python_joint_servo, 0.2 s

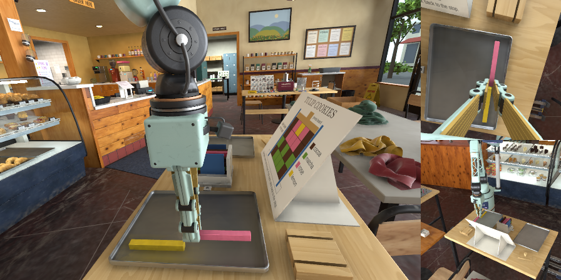R joints 3 25 130 0 25 26, 582 -31 63, 0 0 -100, -49 -87 0, 12. Torso joints 58. Base. Camera 489 -356 367, 38 86 -33, 90 -42 -5
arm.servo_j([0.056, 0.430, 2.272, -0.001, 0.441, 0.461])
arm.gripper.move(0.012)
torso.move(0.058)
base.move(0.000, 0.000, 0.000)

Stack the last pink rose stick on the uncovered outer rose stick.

arm.servo_j([0.003, 0.423, 2.247, 0.000, 0.472, 0.522])
arm.gripper.move(0.010)
